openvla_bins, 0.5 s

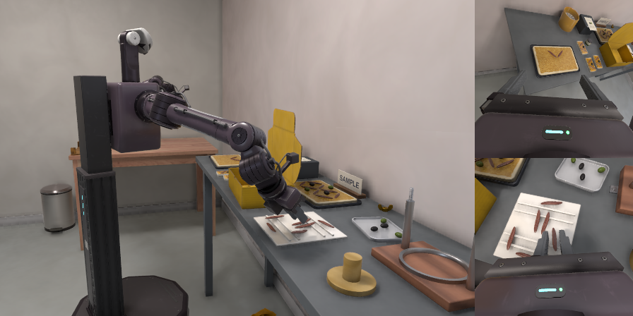R 161 154 899, 56 63 54, 58 17 -80, 21. L -234 -230 1853, 72 67 -15, -11 -10 -99, 110. Base. Camera 394, 1 -98 -21

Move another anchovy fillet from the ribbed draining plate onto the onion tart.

127 128 129 128 128 128 49 128 128 128 128 128 128 255 128 128 128
